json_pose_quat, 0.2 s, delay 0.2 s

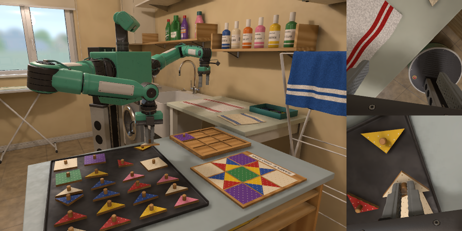R 466 -333 78, -1 0 -100, 73 68 -1, 11. L 405 411 222, 0 0 -100, 0 -100 0, 110. Base. Camera 1020 -1093 439, -48 84 -26, 87 50 -1
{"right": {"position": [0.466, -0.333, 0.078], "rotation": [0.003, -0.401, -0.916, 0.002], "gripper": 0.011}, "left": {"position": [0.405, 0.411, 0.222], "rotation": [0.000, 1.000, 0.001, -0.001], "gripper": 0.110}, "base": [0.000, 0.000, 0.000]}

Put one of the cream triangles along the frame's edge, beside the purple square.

{"right": {"position": [0.480, -0.265, 0.089], "rotation": [0.001, -0.650, -0.760, 0.002], "gripper": 0.000}, "left": {"position": [0.405, 0.412, 0.222]}}
